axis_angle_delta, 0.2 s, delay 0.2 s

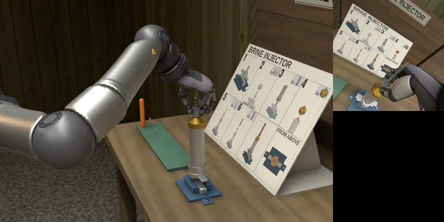R 471 -315 204, 14 25 -96, 85 -52 -1, 10, tips 12 27 104, 20 50 106, 5 49 105, -8 36 47. Base. Camera -136 -1048 541, 55 77 -34, 80 -59 -4

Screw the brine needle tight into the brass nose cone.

position: 0.0 0.1 0.0; rotation: -0.01 -0.01 -1.00 57.0; gripper: 0.0; thumb: 0.1 0.9 -0.3; index: -0.2 -1.0 -0.3; middle: 0.0 -0.5 -0.2; ring: 0.0 0.0 0.0
base: 0.0 0.0 0.0
